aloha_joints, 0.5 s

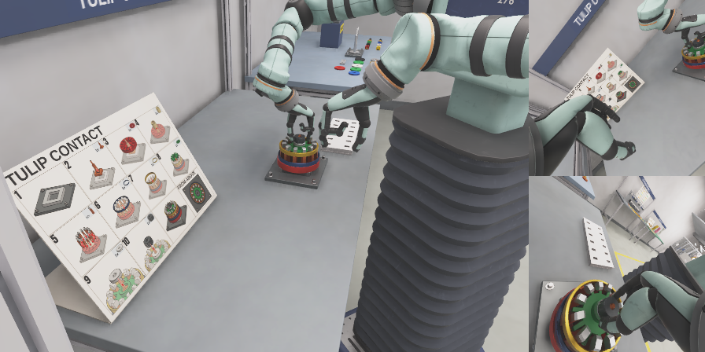R joints 50 65 -74 102 137 -111 -96, 296 -295 109, 0 1 -100, -100 7 0, 23, tips 13 15 105, 12 64 106, 5 37 61. L joints 79 54 -77 115 81 -61 57, 442 54 273, 0 0 -100, -70 71 0, 25, tips 13 -13 104, 13 -66 106, 5 -36 62. Torso joints 399. Base. Camera 832 524 563, -39 -76 -51, -89 46 1
[1.372, 0.947, -1.336, 2.009, 1.415, -1.073, 0.992, 0.31, 0.013, -0.013, 0.104, 0.013, -0.066, 0.106, 0.005, -0.036, 0.062, 0.870, 1.134, -1.290, 1.788, 2.396, -1.931, -1.672, 0.29, 0.013, 0.015, 0.105, 0.012, 0.064, 0.106, 0.005, 0.037, 0.061, 0.399, 0.000, 0.000, 0.000]

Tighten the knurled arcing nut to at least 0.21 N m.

[1.372, 0.947, -1.335, 2.010, 1.414, -1.073, 0.994, 0.32, 0.013, -0.014, 0.104, 0.013, -0.065, 0.106, 0.005, -0.036, 0.062, 0.940, 1.034, -1.417, 2.002, 2.162, -2.334, -2.002, 0.28, 0.013, 0.015, 0.105, 0.012, 0.063, 0.106, 0.005, 0.037, 0.063, 0.399, 0.000, 0.000, 0.000]
